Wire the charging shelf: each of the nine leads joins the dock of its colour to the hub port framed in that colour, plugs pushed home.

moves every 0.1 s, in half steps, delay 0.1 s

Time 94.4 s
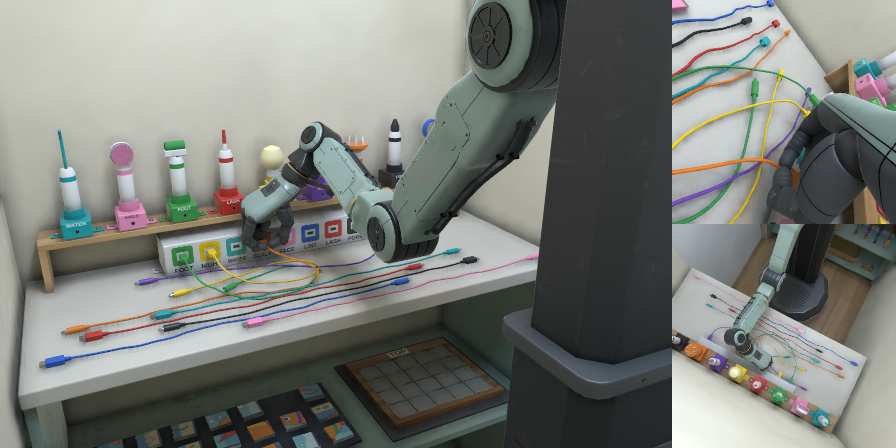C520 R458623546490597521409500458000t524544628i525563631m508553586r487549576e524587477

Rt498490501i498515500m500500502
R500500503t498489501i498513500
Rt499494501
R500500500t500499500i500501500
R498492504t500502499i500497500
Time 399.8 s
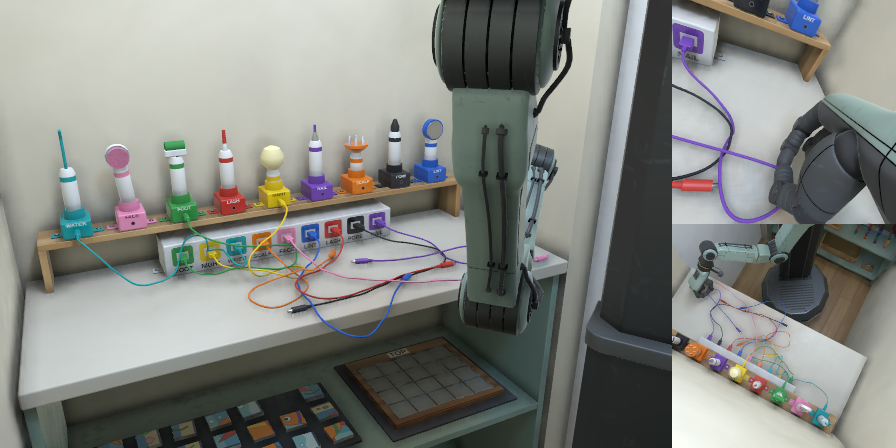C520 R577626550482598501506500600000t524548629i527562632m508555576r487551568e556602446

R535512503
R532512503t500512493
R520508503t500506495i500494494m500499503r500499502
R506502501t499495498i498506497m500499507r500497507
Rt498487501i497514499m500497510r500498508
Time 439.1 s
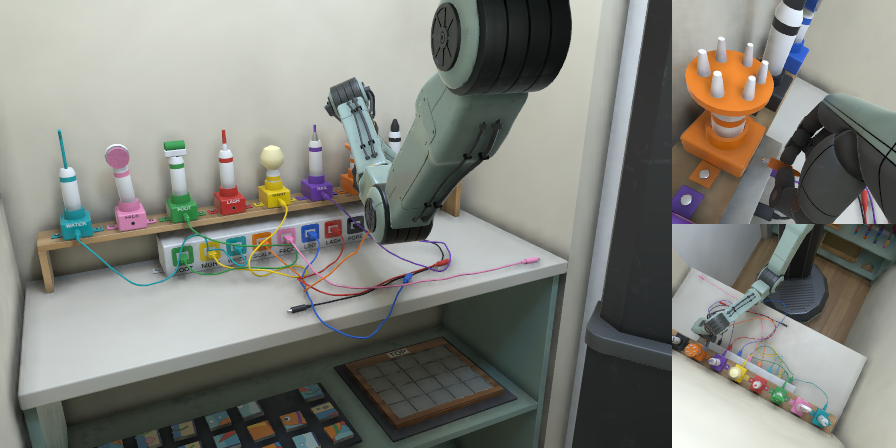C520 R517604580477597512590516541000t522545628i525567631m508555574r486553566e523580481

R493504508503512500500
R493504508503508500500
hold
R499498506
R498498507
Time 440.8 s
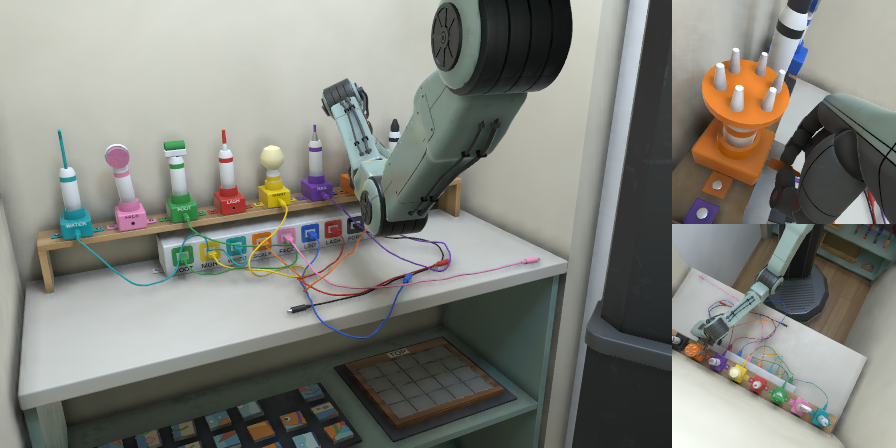C520 R515605583478596515592515535000t521545628i525568631m508554576r486552568e521578483

R491498512502510499500
R492500516500506500500
R496500518
R497500515
R494500515
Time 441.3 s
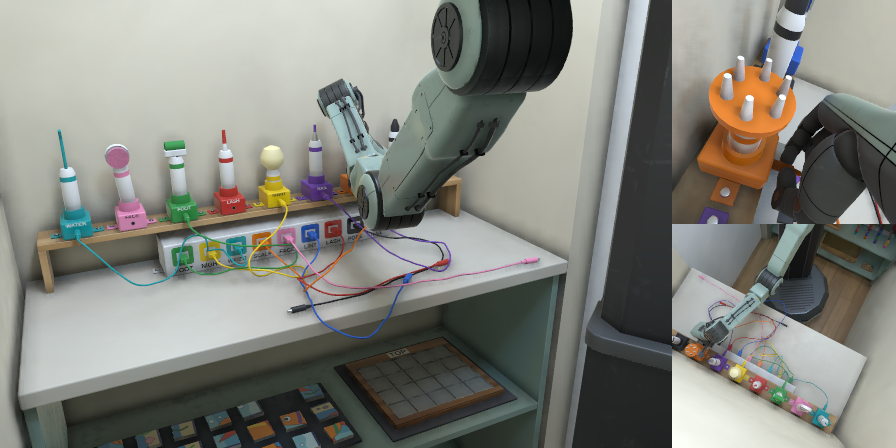C520 R515605585479596517595515529000t520545627i525568631m508554576r486552568e520576485

hold
hold
R496500508t505517491i504482489
R498500501t502506497i501493496
R500500500t500499500i501500500
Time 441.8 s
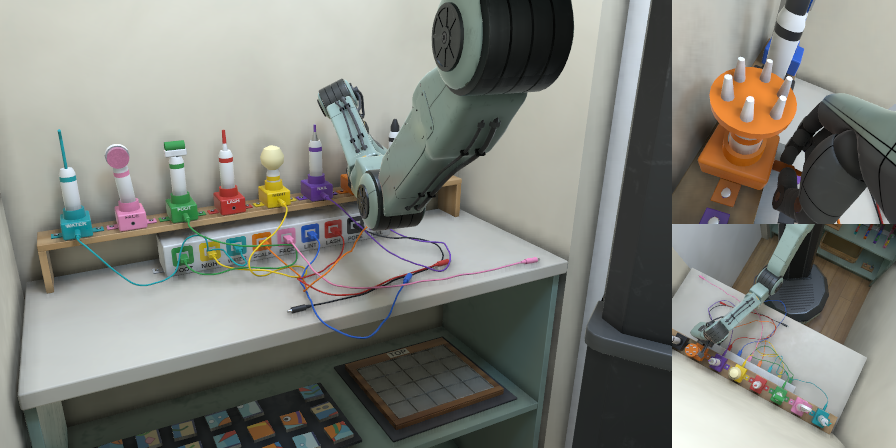C520 R515605585479596518594515529000t519545627i525568631m508554576r486552568e520576484

Ri500501500
Rt500499500
Rt500499500i499501500
Rt500497500i499503500
Rt501493500i499507499m500499504r500499503
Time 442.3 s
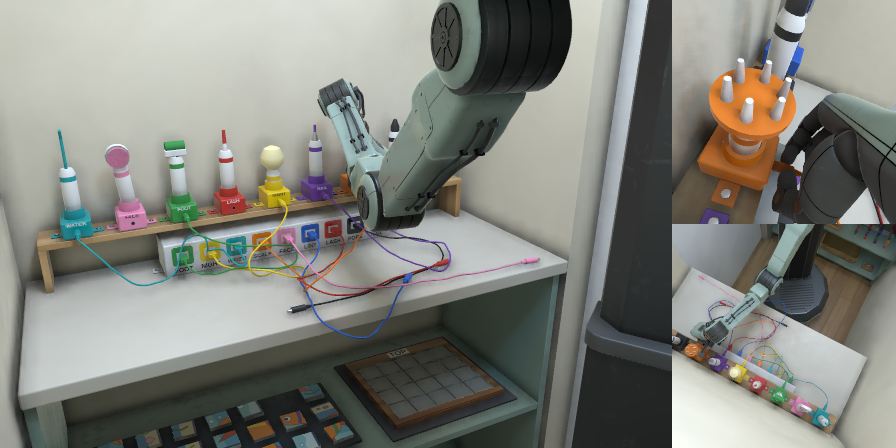C520 R515604585479596518594515529000t519543627i524569631m508554576r486552568e520576484

Rt502493501i499507499m500500507r500499506
Rt503497501i500503499m500500507r500499506
Rm500500507r500499507
R500498497i500499500m500499506r500499506
R504498492m500499505r500498505
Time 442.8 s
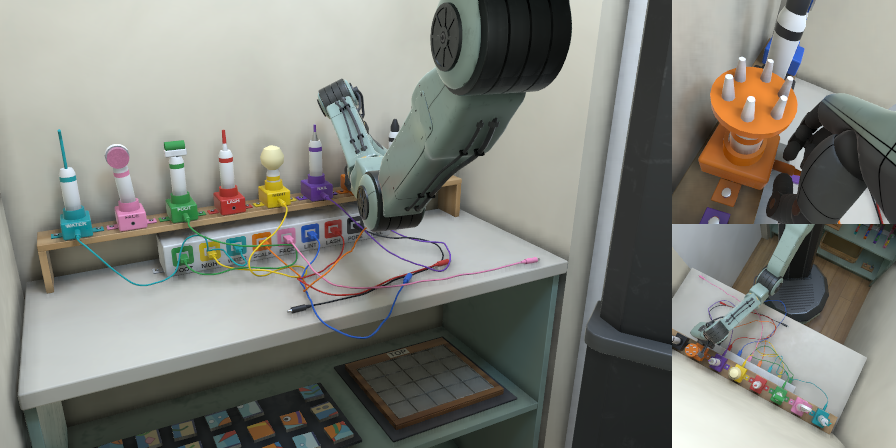C520 R514605585479596518594515529008t522537628i524576630m508553584r486550575e520576484

R506500485m500500502
R509500478m500500502
R511500474
R512500473
R511498479
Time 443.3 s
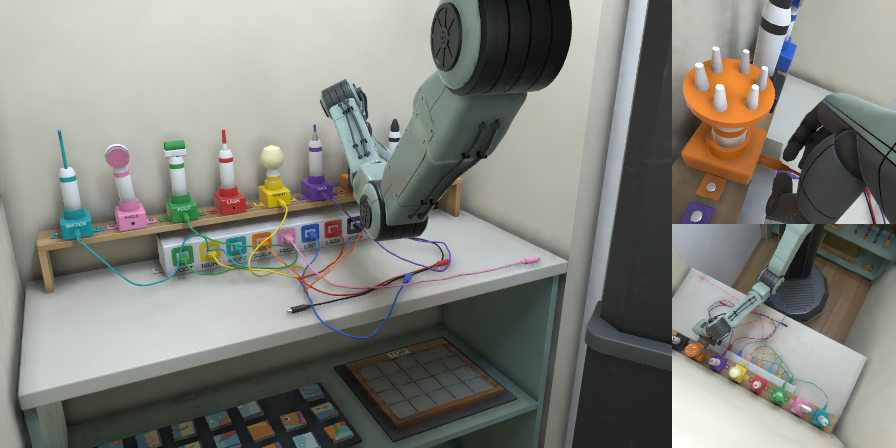C520 R516604581479596518594515529007t522538628i524576630m508553589r486548580e521580481

R507500487
hold
hold
hold
R500492497
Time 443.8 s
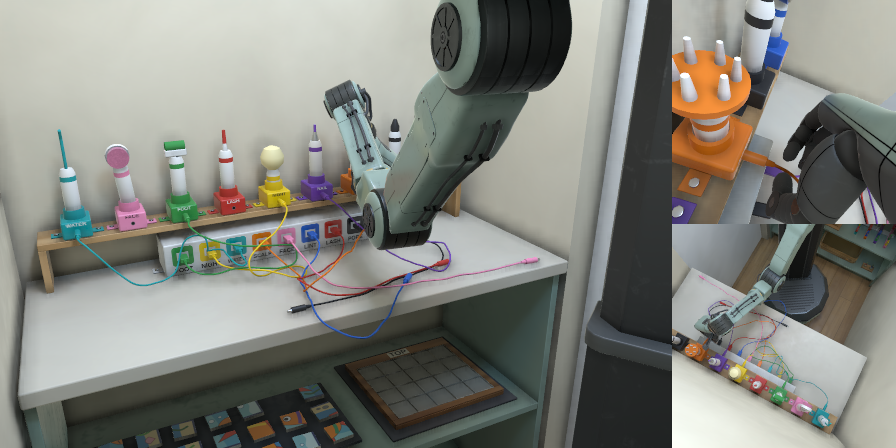C520 R518604577479596518594515529007t522538628i524576630m508552590r486548580e522582479

R502484493
R505478491
R507478487
R507480482
R508486481
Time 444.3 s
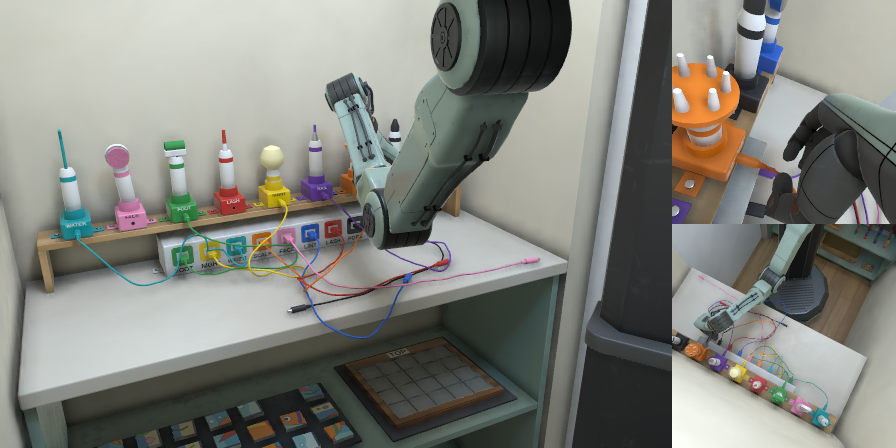C520 R519601576479596518594515529007t522538628i524576630m508552590r486548580e523582479

R506494488
R502498496
hold
hold
R500496500
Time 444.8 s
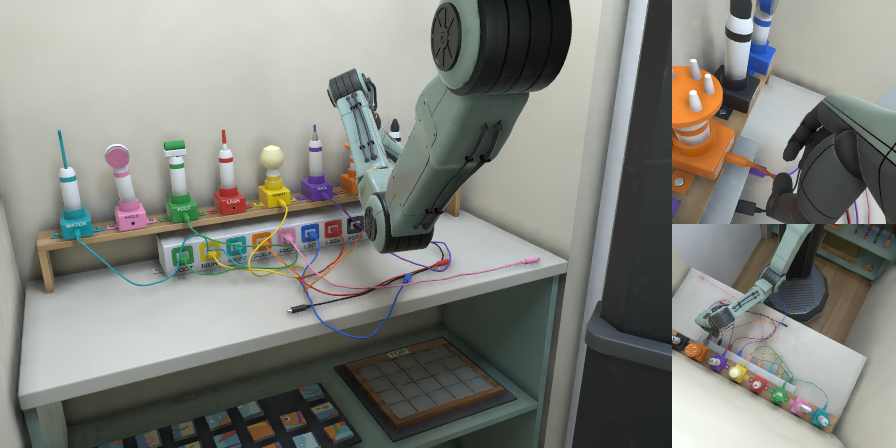C520 R520598573479596518594515529007t522538628i524576630m508552590r486548580e523583478

R500486500e500486500
R500472500e500472500
R500460500e500462500
R500452497e500458503
R500452500e500458503
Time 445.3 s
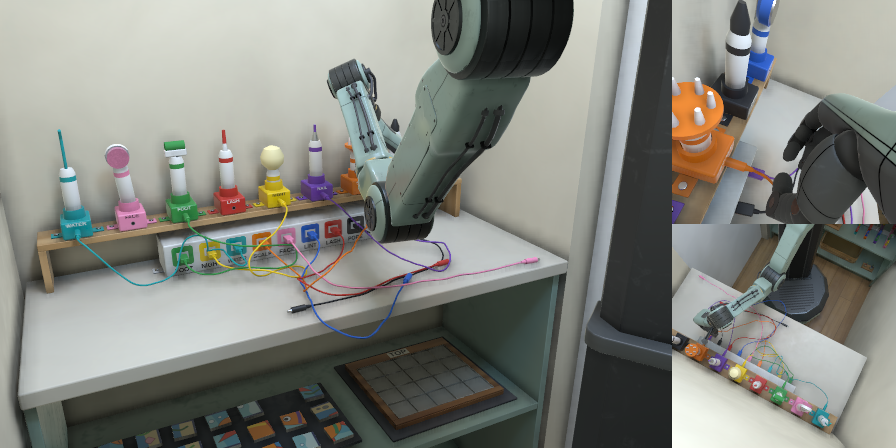C520 R520592573479596518594515529007t522538628i524576630m508552590r486548580e523578478

R500458500e498460501
R500462500e500460500
R500462500e499460498
R500460500e500460500
R500460500e500460500
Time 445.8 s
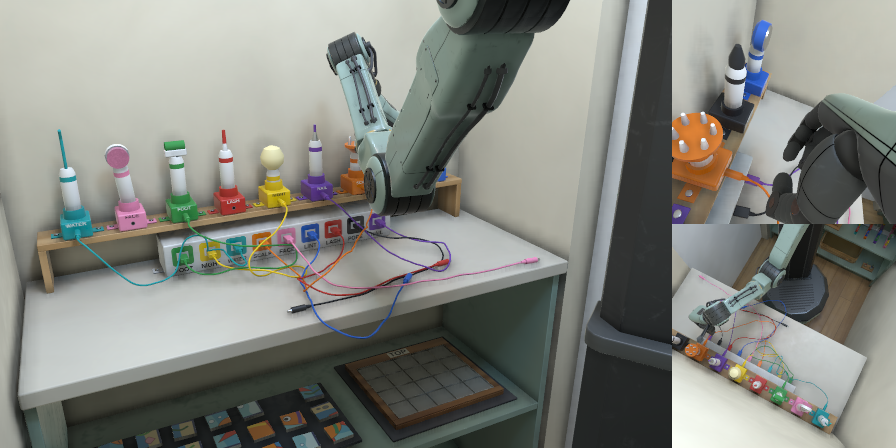C520 R520581573479596518594515529007t522538628i524576630m508552590r486548580e523566479

R500460500e500460500
R500460500e500460500
R499462498e499462498
R499466498e500464497
R500476500e501466494
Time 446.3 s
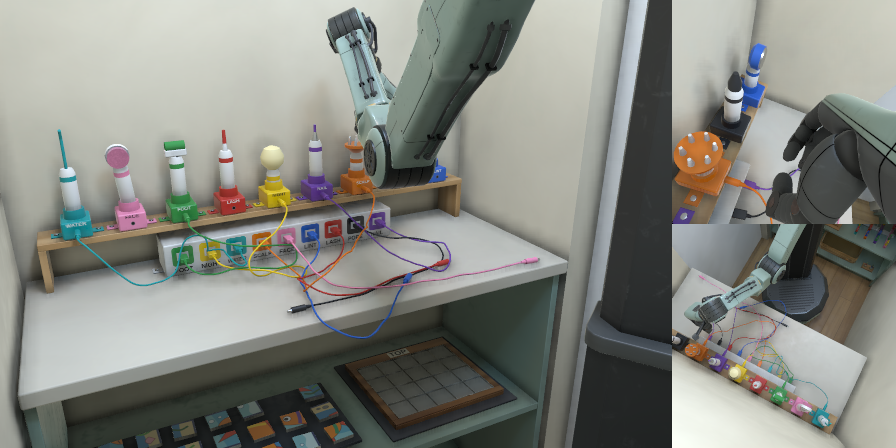C520 R520569573479596518594515529007t522538628i524576630m508552590r486548580e523555479

R500488500
hold
hold
hold
hold
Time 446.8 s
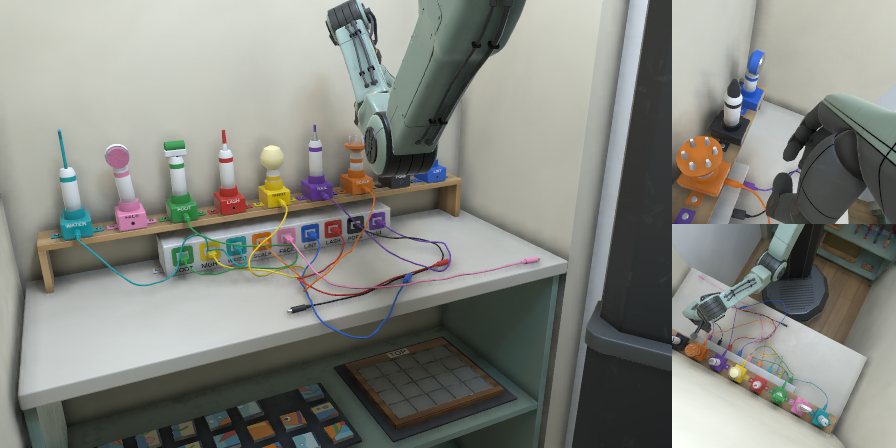C520 R520566573479596518594515529007t522538628i524576630m508552590r486548580e523551478

R503512488500506500500
R503528475500510500500
R504544462499514498500
R505556451499518498500
R507566440500522497500
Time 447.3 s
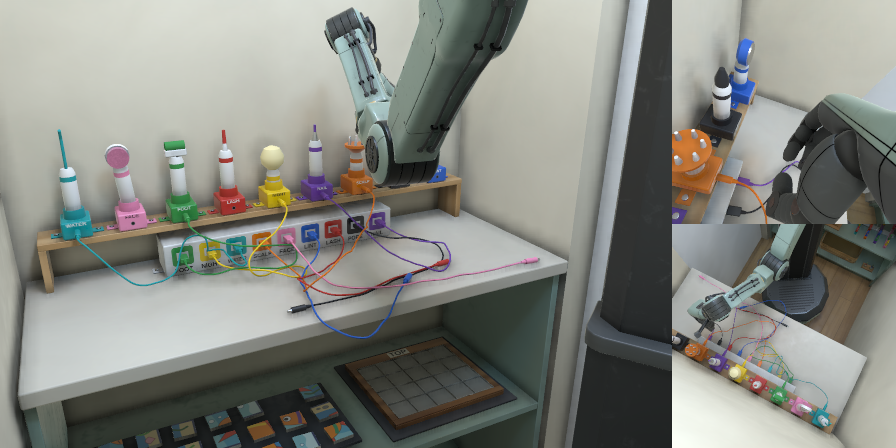C520 R521572568481596519596515522007t522538628i524576630m508552590r486548580e523554474

R509570433501524494500
R509574430501522494500
R509574430499522496500
R511572429499522496500
R508572428500520493500
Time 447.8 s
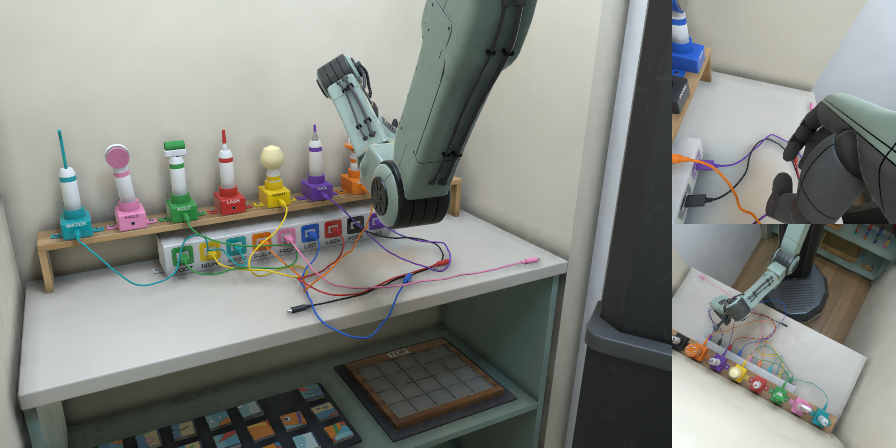C520 R524591550489597523599511501007t522538628i524576630m508552590r486548580e525566456

R510572427500518493500
R510570427500516493500
R510566427500516493500
R510564427498516494500
R507554437498512494500
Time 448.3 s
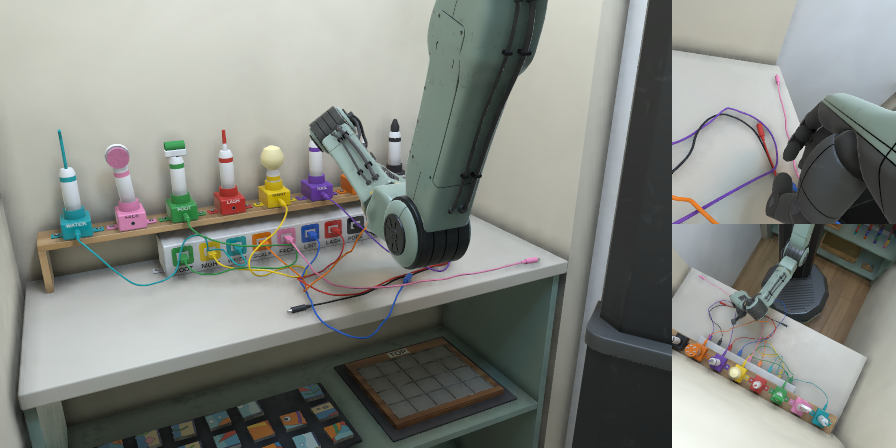C520 R527611529499597525599505484007t522538628i524576630m508552590r486548580e529573439

R507544450498510494500
R505534461499506496500
R504524472499504498500
R502512486
hold
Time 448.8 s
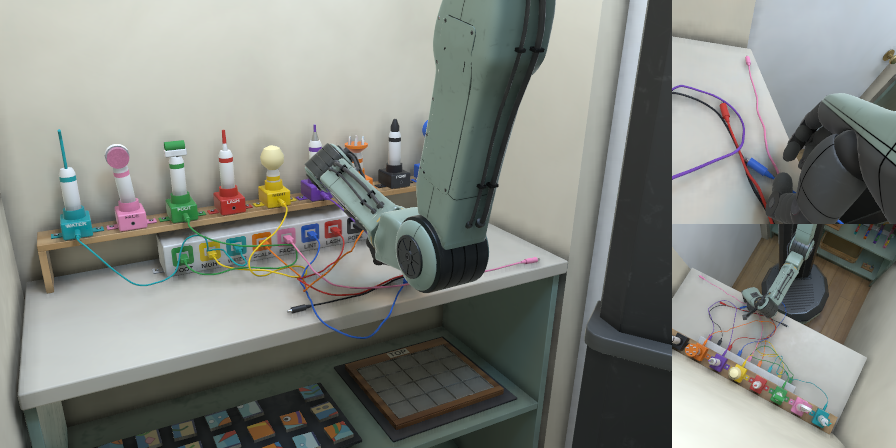C520 R529622516506597524597500476007t522538628i524576630m508552590r486548580e532576429

hold
R511512521499504498500
R522526539499508498500
R519530531500508500500
R509526515
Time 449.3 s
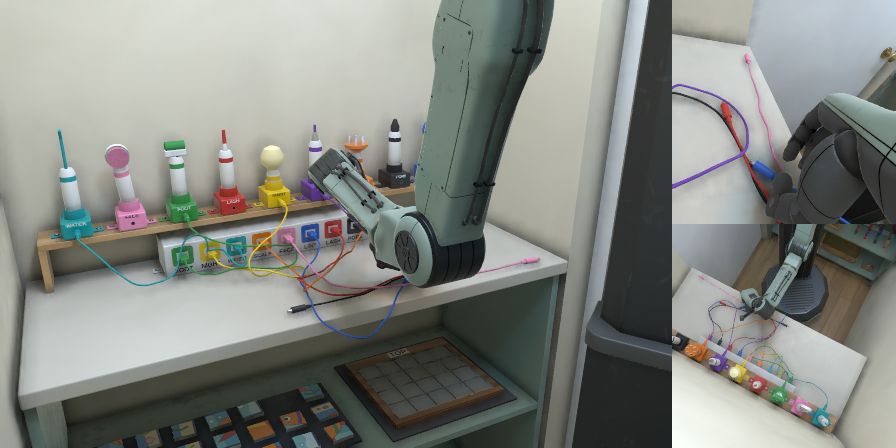C520 R531626520507597523596499472007t522538628i524576630m508552590r486548580e531575433

R504518505500502500500
R502512499
R500508500
R500506500
R502504499
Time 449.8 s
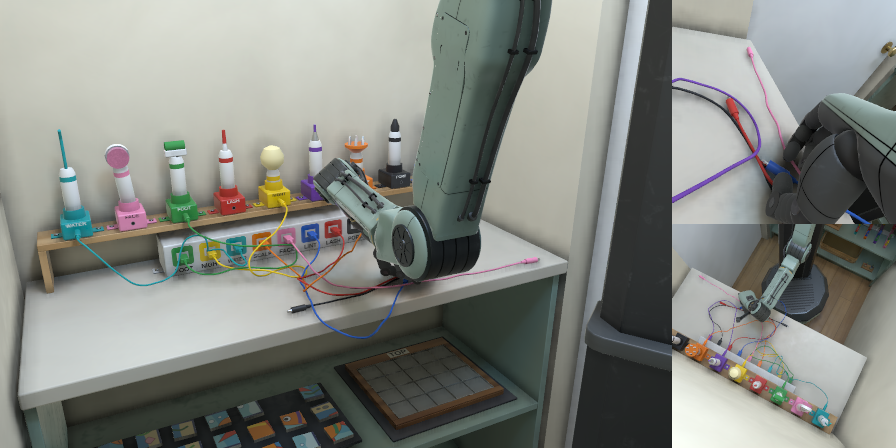C520 R533631522508597523595499470007t522538628i524576630m508552590r486548580e531574435

R506502498
R508500497
R506500495
R502506499
R497510502
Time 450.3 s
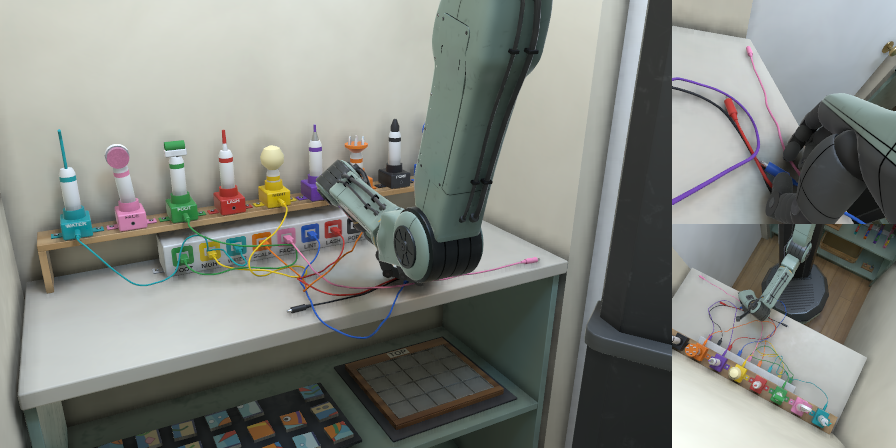C520 R534632521507597523595500470007t522538628i524576630m508552590r486548580e531575434

R494512502
R497512500
Rt500499501
Rt500501502i500497501
R498508501t500503501i500496501
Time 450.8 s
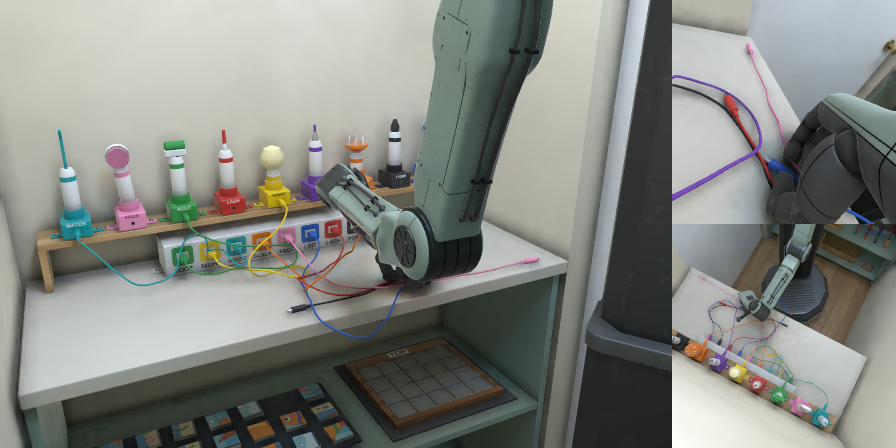C520 R534633521508597523595500470006t522539627i524576630m508552590r486548580e531574434

Rt500498501i499501501
Rt501505498i501495498m500500498r500500499
Rt502514493i503487494m500500496r500500497
Rt503522488i504479489r500500496
Rt503520489i504481490m500500496
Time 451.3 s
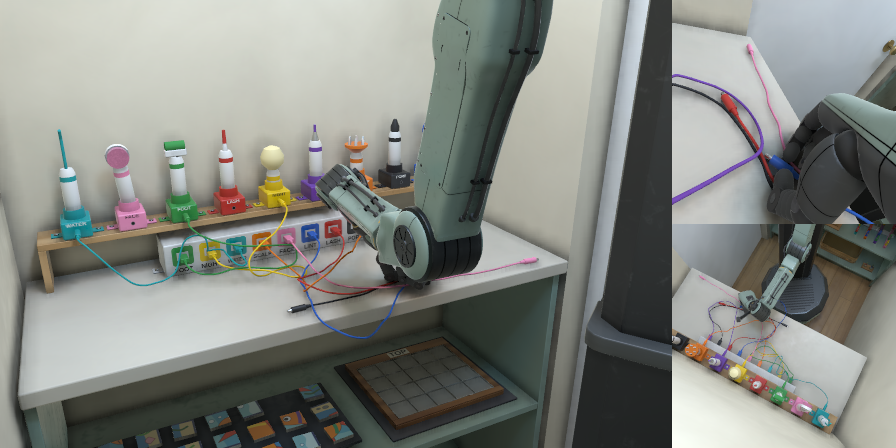C520 R534634521508597523595499470000t523544626i525570628m508553588r486548578e531574434

Rt503520489m500500496r500500497
R499500498t503521488i503481490m500500496r500500497
R499492498t503522487i504480489m500500496r500500497
R498488497i505479488m500500496r500501497
R496490495t504523486i505478487m500500496r500501497
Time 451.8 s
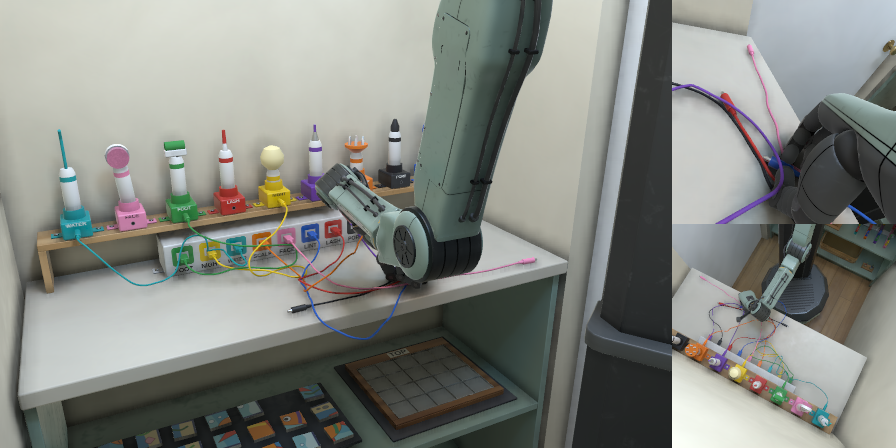C520 R533633521508597523595500470000t522546627i525569629m508553581r486548573e531574434

R498492494
R498486494t503521488i504480488m500501497r500501497
R499474496
R500460497r500501498
R502452496i504479486r500502499
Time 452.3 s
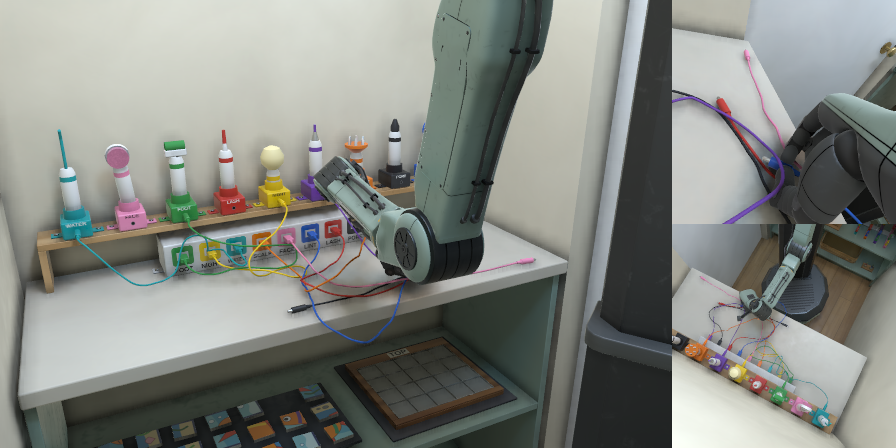C520 R533629520507597523595500470000t522546628i525569631m508554576r486550569e531575433

R502454493500498500500t504523485i504477484
R502466496t505524484i505476483
R502486499502500499500
R500498500t504524484
R500500500500500500500
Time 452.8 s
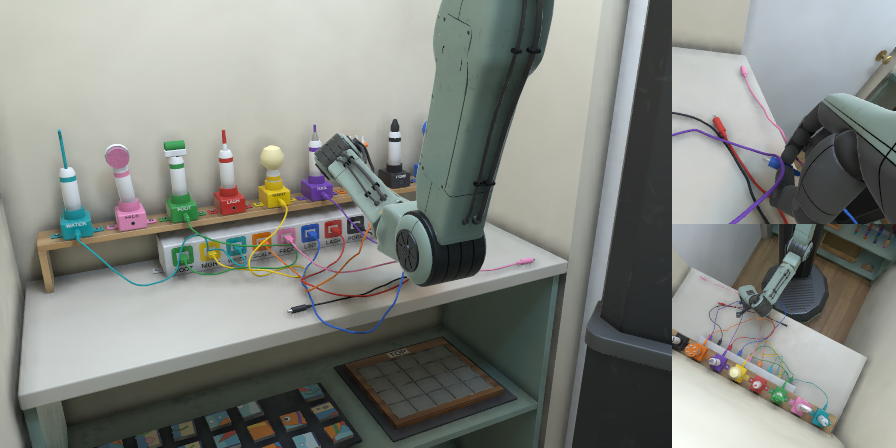C520 R533619519507597523596500471000t522546628i525569631m508554576r486552568e532575432

R500500500
hold
hold
hold
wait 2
R501500494496492501500
